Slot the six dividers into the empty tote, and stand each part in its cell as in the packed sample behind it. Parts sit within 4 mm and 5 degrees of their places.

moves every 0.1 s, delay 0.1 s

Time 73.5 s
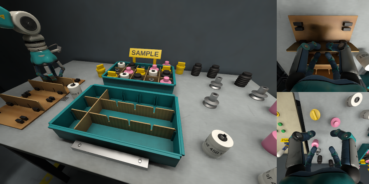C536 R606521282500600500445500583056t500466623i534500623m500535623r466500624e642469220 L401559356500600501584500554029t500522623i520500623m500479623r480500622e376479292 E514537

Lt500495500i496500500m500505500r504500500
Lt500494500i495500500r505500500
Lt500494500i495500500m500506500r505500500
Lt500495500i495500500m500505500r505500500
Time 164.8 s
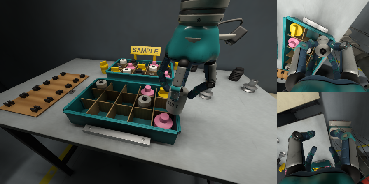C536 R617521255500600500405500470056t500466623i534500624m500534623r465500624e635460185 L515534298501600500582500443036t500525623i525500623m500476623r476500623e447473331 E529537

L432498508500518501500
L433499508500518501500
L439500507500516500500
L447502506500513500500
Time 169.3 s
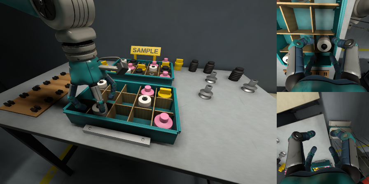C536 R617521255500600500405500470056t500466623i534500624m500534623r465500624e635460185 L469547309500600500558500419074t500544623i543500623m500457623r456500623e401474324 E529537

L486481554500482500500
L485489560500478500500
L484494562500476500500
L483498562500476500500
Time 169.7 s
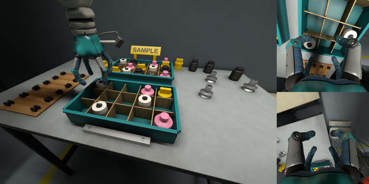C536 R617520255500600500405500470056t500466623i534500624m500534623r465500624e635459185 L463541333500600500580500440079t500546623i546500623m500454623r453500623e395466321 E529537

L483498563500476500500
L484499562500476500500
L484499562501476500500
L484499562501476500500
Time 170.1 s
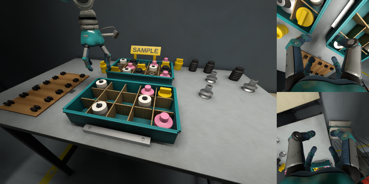C536 R617520255500600500405500470056t500466623i534500624m500534623r465500624e635459185 L456541360500600499596499472079t500546623i546500623m500454623r453500623e397468322 E529537

L484499561501476500500
L484500559501477501500
L486502552501481501500
L488504544501485500500
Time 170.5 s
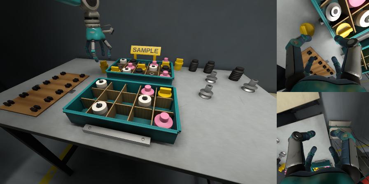C536 R617520255500600500405500470056t500466623i534500624m500534623r465500624e635459185 L449542385500600499600500505079t500546623i546500623m500454623r453500623e409473327 E529537

L491505533501491500500
L494506522501496501500
L496505511
L498503504
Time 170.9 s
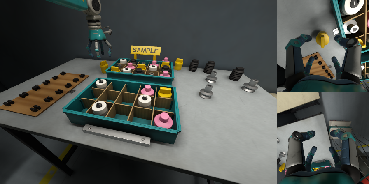C536 R617520255500600500405500470056t500466623i534500624m500534623r465500624e635459185 L447545396500600500599500513079t500546623i546500623m500454623r453500623e420477330 E529537

L498501501500500500500
L499499499
hold
hold
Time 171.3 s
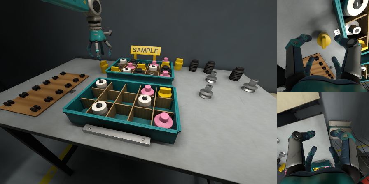C536 R617520255500600500405500470056t500466623i534500624m500534623r465500624e635459185 L446545396500600500599500513079t500546623i546500623m500454623r453500623e421477330 E529537

hold
L501507499500498500500t500491500i492500500m500508500r508500500
L502515498t500488500i488500500m500512500r512500500
L502518498500499500500t500488500i488500500m500512500r512500500
L501515499t500488500i488500500m500512500r512500500
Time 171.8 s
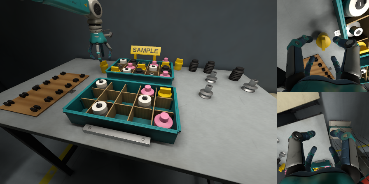C536 R617520255500600500405500470056t500466623i534500624m500534623r465500624e635459185 L447550396500600499599500515063t500537623i538500624m500462623r461500623e422480330 E529537

L499511499t500488500i487500500m500512500r512500500
L499506499t500488500i487500500m500512500r512500500
L500502499t500488500i487500500m500512500r513500500
Lt500488500i486500500m500513500r513500500
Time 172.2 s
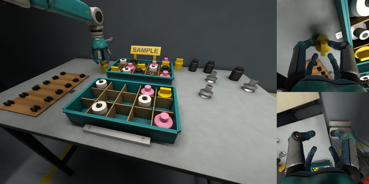C536 R617520255500600500405500470056t500466623i534500624m500534623r465500624e635459185 L447554396500600500599500515034t500523623i524500624m500475623r475500623e424483330 E529537

Lt500494500i493500500m500511500r511500500
Lt500495499i494500499m500506499r506500499
Lt500496498i494500497m500504498r504500498
Lt500491496i486500493m500511494r511500494
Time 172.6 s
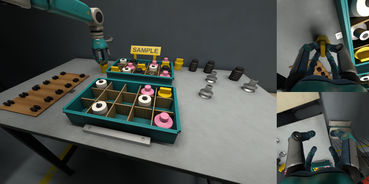C536 R617520255500600500405500470056t500466623i534500624m500534623r465500624e635459185 L447554396500600500599500515018t500515624i517500624m500484624r484500624e424483330 E529537

L499493499t500487493i480500489m500518490r517500490
L499482499t500486492i478500488m500519489r519500489
L502468496i479500488r518500490
L505456489500501500500
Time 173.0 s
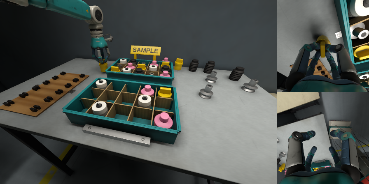C536 R617520255500600500405500470056t500466623i534500624m500534623r465500624e635459185 L447550396500600500599500515015t500514623i514500623m500486622r486500622e421479330 E529537

L511457477500507500500
L519470462500514500500r517500491e471474493
L525482451500520499500
L528489445500524499500
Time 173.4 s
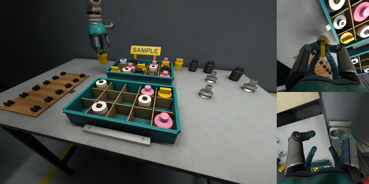C536 R617521255500600500405500470056t500466623i534500624m500534623r465500624e635460185 L454536384500600500600500501015t500514623i514500623m500486622r486500622e408469327 E529537

L530494441499526500500
L531495440499527500500
L531496439500528500500
L531497439500528500500
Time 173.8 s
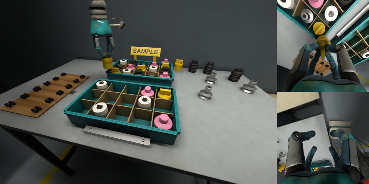C536 R616522255500600500405500470056t500466623i534500624m500534623r465500624e635460185 L466534359500600500593500463015t500513623i514500623m500486622r486500622e404466325 E529537

L531497440499527500500
L531497441499526500500
L529499444500525500500e521501507
L525501450500521500500
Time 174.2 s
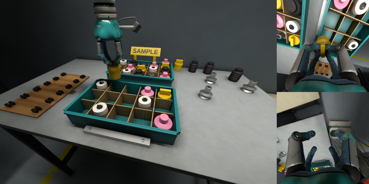C536 R617521255500600500405500470056t500466623i534500624m500534623r465500624e635460185 L480533334500600500571501430015t500514623i514500623m500486622r486500622e410467328 E529537

L520503458499516500500
L514504470499509499500i480501488m501517491r517501491
L509506481499504499500i480501488m501517491r517501491
L505505490i480501488m501517491r517501491
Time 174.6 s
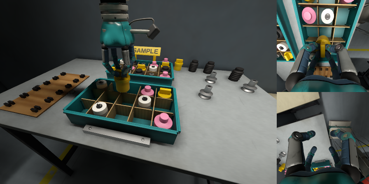C536 R617521255500600500405500470056t500466623i534500624m500534623r465500624e635460185 L488535318500600500555500417015t500513623i514500623m500486622r486500622e418469330 E529537

L502503496i480501489m501517491r517501491
Li480501489m501517491r517502491
Li480502488m501517491r516502491
Li480502488m501517491r516502491
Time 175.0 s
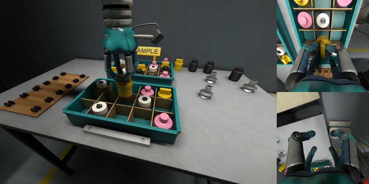C536 R617521255500600500405500470056t500466623i534500624m500534623r465500624e635460185 L489536317500600500555499416015t500513623i514500623m500486622r486500622e419470330 E529537

Li480502488m501517491r516502491
Li480502488m501517490r516502491
Li480502488m501517490r516502491
Li480502488m501517490r516502491
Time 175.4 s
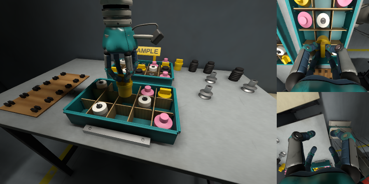C536 R617521255500600500405500470056t500466623i534500624m500534623r465500624e635460185 L489536317501600499555499416015t500514623i514500623m500486622r486500622e419470330 E529537

Li480502488m501517491r516502491
L499501499i480502488m501517491r516502491
L499510500501501500500i480502488m501517491r516502491
L499521500501502500500i480502488m501517491r516502491
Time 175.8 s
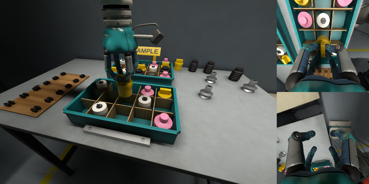C536 R617521255500600500405500470056t500466623i534500624m500534623r465500624e635460185 L489537317501600500555499416015t500514623i514500623m500486622r486500622e419471330 E529537

L500528500i480502488m501517490r516502491
L500530499i480502488m501517490r516502491
L500526499i480502488m501517491r516502491
L499519499i480502488m502517491r516502491
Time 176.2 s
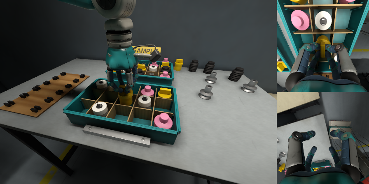C536 R617521255500600500405500470056t500466623i534500624m500534623r465500624e635460185 L489550317500600500554500416014t500514623i514500623m500486622r486500622e420478330 E529537

L499509499t500486492i480502488m502517491r516502491
L500502500500500500500i480503488m502517491r516503491
Li480503488m502517491r516503491
Li480503488m502517491r516503491
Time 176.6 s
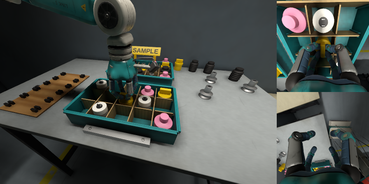C536 R617521255500600500405500470056t500466623i534500624m500534623r465500624e635460185 L489554317500600500553500415014t500513623i514500623m500486622r486500622e420480330 E529537

Li480503488m502517491r516503491
Li480503488m502517491r516503491
Li480503488m502517491r516503491
Li480503488m502517491r516503491
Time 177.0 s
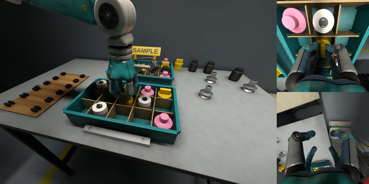C536 R617521255500600500405500470056t500466623i534500624m500534623r465500624e635460185 L489554317500600500553500415014t500513623i514500623m500486622r486500622e420480330 E529537

Li480503488m502517491r516503491
Li480503488m502517491r516503491
L499499499t500491495i486502493m501511495r511502495
L500500499t500498499i497500499m500503499r503500499
Lt500501500i501500500m500499500r499500500
L500500499t500502500i502500500m500498500r498500500
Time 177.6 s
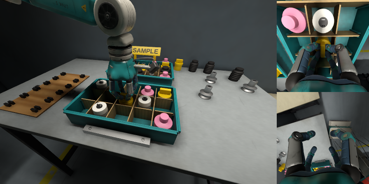C536 R617521255500600500405500470056t500466623i534500624m500534623r465500624e635460185 L489554317500600500553500415017t500515623i516500624m500485623r485500623e420480330 E529537

L499500499t500503499i503500499m500497499r497500499
Lt500505499i505500499m500495499r495500499
L500499499t500505500i505500499m500495500r495500500
L500499499i503500500m500497501
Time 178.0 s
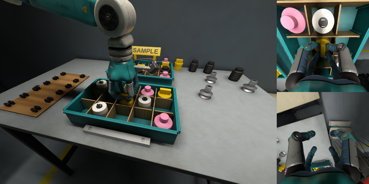C536 R617521255500600500405500470056t500466623i534500624m500534623r465500624e635460185 L489554317500600500553500415025t500519622i519500623m500481622r481500622e420481330 E529537

hold
R501498496500502500500t500494500i506500499m500506500r494500499 L499495500t500507500i507500500m500493500r493500500
R503498488500506500500t500488500i512500499m500512500r489500499 L499485500t500513500i513500500m500487500r486500500
R505497478500512500500i511500500 L495473502t500512500
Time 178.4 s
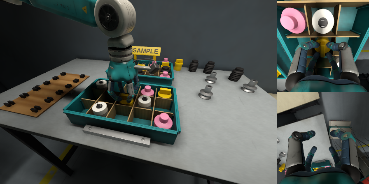C536 R617521254500600500404500472061t500462623i537500623m500537623r463500623e635459183 L489553317500600500553500415036t500525623i524500623m500476623r476500623e420479330 E529537

R508497468500521500500r493500500 L486463509
R509498464500526500500 L476458517i504500500
R508499465500526500500 L467458524
R507501470500522500500 L462462528e460469484
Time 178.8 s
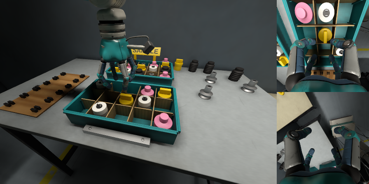C536 R621520241500600500400500503079t500454623i546500623m500546623r454500623e632454169 L481538322501600500553500415055t500535623i534500623m500466623r465500623e408468327 E529537

R506504477500517500500 L461466530e464473482
R504505484499511500500 L463470528e468478481
R502504492500506500500 L467476524
R500503496500502500500 L473483520500500501500
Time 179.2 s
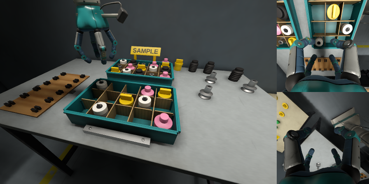C536 R623522232500600500403500526079t500454623i546500623m500546623r454500623e629451162 L465524334501600500553500415056t500535623i535500623m500466623r465500623e394457319 E529537

L480491515
L487498510
R500499500 L493501505
hold
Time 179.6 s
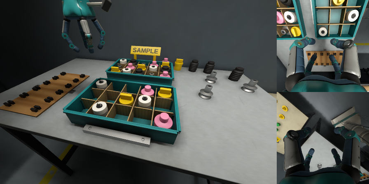C536 R623523232500600500404500527079t500454623i546500623m500546623r454500623e629451162 L458521340500600500553500415056t500535623i535500623m500466623r465500623e390456316 E529537

L500500500
L500500499
hold
hold
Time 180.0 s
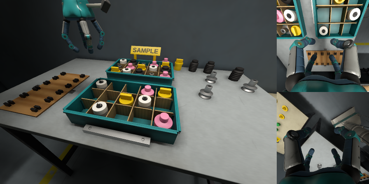C536 R623523232500600500404500527079t500454623i546500623m500546623r454500623e629451162 L457522340500600500553500415056t500535623i535500623m500466623r465500623e390456316 E529537

hold
B500500501
B501500507
B502500517
B503500530
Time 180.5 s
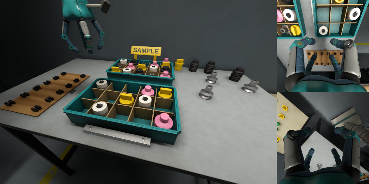C536 R623523232500600500404500527079t500454623i546500623m500546623r454500623e629451162 L457522340500600500553500415056t500535623i535500623m500466623r465500623e390456316 E529537

R499499500 L498499499 B505501540
B506502548
B507503557
R500499501 B508504564
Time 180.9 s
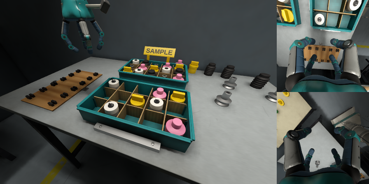C536 R623523232500600500404500527079t500454623i546500623m500546623r454500623e629451162 L457522340500600500553500415056t500535623i535500623m500466623r465500623e390456316 E529537

L499498499 B509506567
B509508568
B509510570
L500499500 B510512570
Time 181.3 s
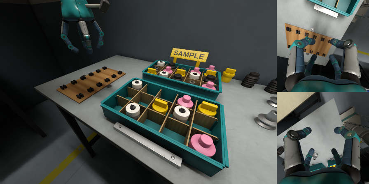C536 R623523232500600500404500527079t500454623i546500623m500546623r454500623e629451162 L457521340500600500553500415056t500535623i535500623m500466623r465500623e390456316 E529537

B510514568
B510516565
B509518562
B509520556
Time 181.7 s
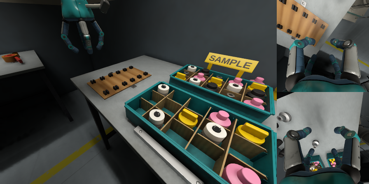C536 R623523232500600500404500527079t500454623i546500623m500546623r454500623e630451162 L457522340500600500553500415056t500535623i535500623m500466623r465500623e390456316 E529537

B510522551
B510524545
B510525536
R500499499 L501499500 B509527526
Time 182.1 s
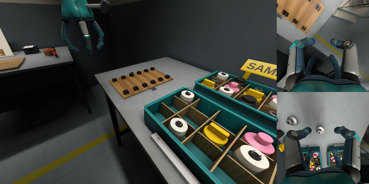C536 R623523232500600500404500527079t500454623i546500623m500546623r454500623e630451162 L457522340500600500553500415056t500535623i535500623m500466623r465500623e390456316 E529537

B508528515
B506529506
hold
R499498497
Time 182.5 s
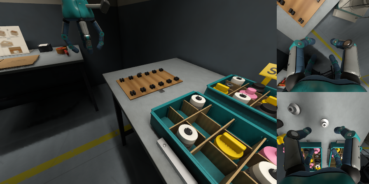C536 R623523232500600500404500527079t500454623i546500623m500546623r454500623e629451162 L457522340500600500553500415056t500535623i535500623m500466623r465500623e390456316 E529537

L500498499
hold
hold
hold
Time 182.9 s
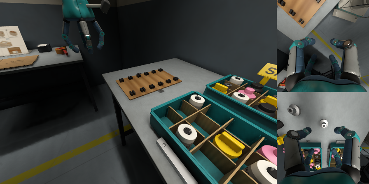C536 R623523232500600500404500527079t500454623i546500623m500546623r454500623e629451162 L457522341500600500553500415056t500535623i535500623m500466623r465500623e390456316 E529537

hold
B500500500 E499500
E487500
E461500
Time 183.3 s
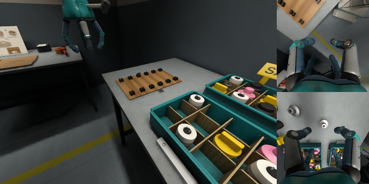C536 R623523233500600500403500525079t500454623i546500623m500546623r454500623e630451164 L456522340500600500554500416056t500535623i535500623m500466623r465500623e389456315 E528537

E427500
E395500
E374500
E367500
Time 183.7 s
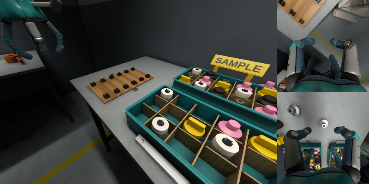C536 R612523278500600500401500488079t500454623i546500623m500546623r454500623e645451216 L417522315500600500582500442056t500535623i535500623m500466623r465500623e365456267 E506537

E377500
E401500
E436500
hold
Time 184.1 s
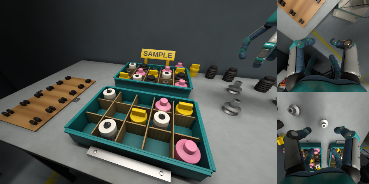C536 R578523323500600500417500445079t500454623i546500623m500546623r454500623e635451282 L387522269500600500599500485056t500535623i535500623m500466623r465500623e362456203 E480537

hold
hold
hold
hold
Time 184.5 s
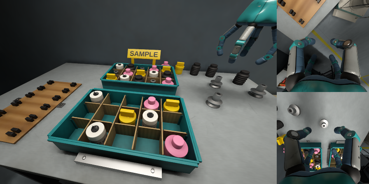C536 R574523326500600500419500441079t500454623i546500623m500546623r454500623e632451288 L386522264500600500599500489056t500535623i535500623m500466623r465500623e363456196 E477537

hold
R501511498
R501524497
R502535496
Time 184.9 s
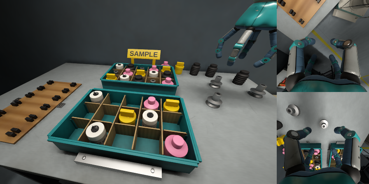C536 R574528326500600500419500441079t500454623i546500623m500546623r454500623e632453289 L386522264500600500599500489056t500535623i535500623m500466623r465500623e363456196 E477537

R502538495
R501533496500501500500
R501524497
R501514499
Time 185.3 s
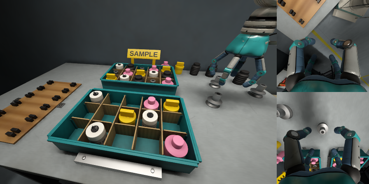C536 R574542325500600500419500442079t500454623i546500623m500546623r454500623e631458292 L386521264500600500599500489056t500535623i535500623m500466623r465500623e363456196 E477537

R501506499
R500501499
hold
R500499500
hold
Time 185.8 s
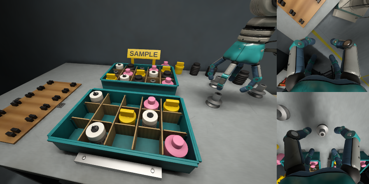C536 R574544325500600500419500442079t500454623i546500623m500546623r454500623e631459293 L386522264500600500599500489056t500535623i535500623m500466623r465500623e363456196 E477537

hold
hold
R499510500t500509500i492500500m500492500r508500500
R498521501t500512500i488500500m500488500r512500500
R499525501t500512500i488500500m500488500r512500500
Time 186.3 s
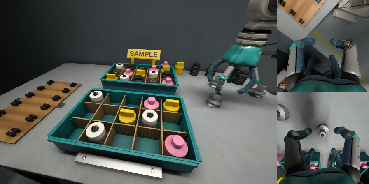C536 R574549325500600500419500441066t500461623i540500624m500540623r460500623e630462295 L386522264500600500599500489056t500535623i535500623m500466623r465500623e363456196 E477537

R500521501t500512500i488500500m500488500r512500500
R500515499t500512500i487500500m500488500r512500500
R500509499t500512500i487500500m500488500r512500500
R500504499t500512500i487500499m500488500r512500500
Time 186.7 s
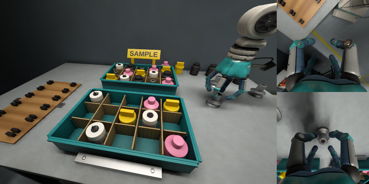C536 R574557325500600500419500442038t500476623i526500624m500527623r474500623e629467297 L386521264500600500599500489056t500535623i535500623m500466623r465500623e363456196 E477537

R501501499t500512500i486500499m500488500r512500500
Rt500506500i495500499m500492499r508500499
Rt500506497i489500495m500489495r511500495
Rt500512492i480500488m500480488r518500489
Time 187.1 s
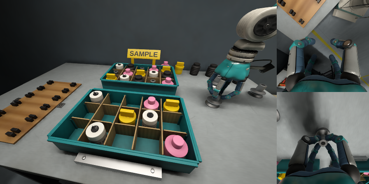C536 R574557325500600500419500442020t500484623i517500623m500518623r483500623e629467297 L386522264500600500599500489056t500535623i535500623m500466623r465500623e363456196 E477537

Rt500517488i474500483m500475483r524500484
R500497500t500516490i475500484m500476485
R500488500m500477485r522500486
R499476500
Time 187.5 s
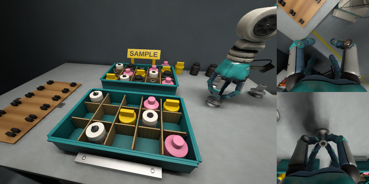C536 R574557325500600500419500442018t500485622i516500622m500516622r485500622e629467297 L386521264500600500599500489056t500535623i535500623m500466623r465500623e363456196 E477537

R494462499
R485454497t500516490i474500483m500476484r523500485
R465462493t500519488i471500480m500472481r526500482
R448475491t500521486i469500477m500470478r529500479e476509529
